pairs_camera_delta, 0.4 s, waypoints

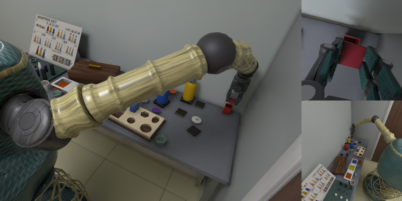R 470 -12 1111, 0 66 75, 87 37 -33, 39. Base. Camera 765, 10 -77 -63

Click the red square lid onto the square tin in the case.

position x=-6 y=+40 z=+44 rotation rx=+0.4 ry=-1.2 rz=-1.2 grip=-11 | base forward=+0 left=+0 turn_left=+0.0
